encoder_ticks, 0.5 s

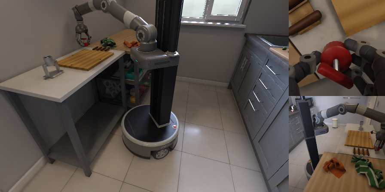R joints 60 61 8 43 -34 91 -104, 465 -630 926, 1 0 -100, 93 37 1, 54, tips 0 -41 176, 30 22 178, 0 36 178, -30 20 177. Torso joints 717. Base. Camera 479 989 1315, -32 -76 -56, -93 38 1
2734,2740,2138,2539,1666,3082,867,54,0,-41,176,30,22,178,0,36,178,-30,20,177,717,0,0,2048

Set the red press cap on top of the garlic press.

2689,2587,2200,2753,1654,3018,898,39,0,-27,172,30,13,175,0,29,177,-30,14,175,717,0,0,2048
